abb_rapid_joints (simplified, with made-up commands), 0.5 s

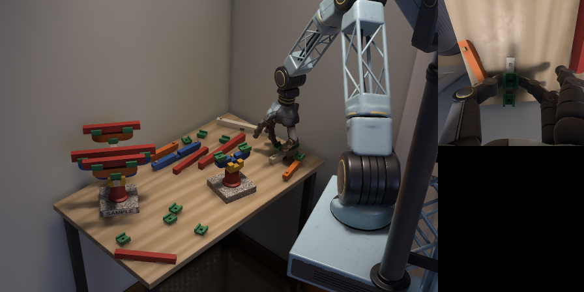R joints 66 40 19 113 -19 29 -10, 456 -464 76, 5 1 -100, 91 -41 4, 26, tips 0 -27 175, 30 97 176, 0 23 177, -30 100 175. Torso joints 470. Camera -102 1186 1226, 36 -74 -56, -89 -45 1
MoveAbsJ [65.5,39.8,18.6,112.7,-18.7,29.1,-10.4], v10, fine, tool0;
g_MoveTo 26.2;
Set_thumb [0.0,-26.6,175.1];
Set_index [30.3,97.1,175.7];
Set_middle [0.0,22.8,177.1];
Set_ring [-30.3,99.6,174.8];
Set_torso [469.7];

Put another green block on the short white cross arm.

MoveAbsJ [61.5,39.7,16.5,114.4,-19.6,26.9,-6.9], v60, fine, tool0;
g_MoveTo 11.7;
Set_thumb [0.0,-5.2,167.2];
Set_index [30.3,96.7,175.9];
Set_middle [0.0,-7.3,163.8];
Set_ring [-30.3,99.3,174.9];
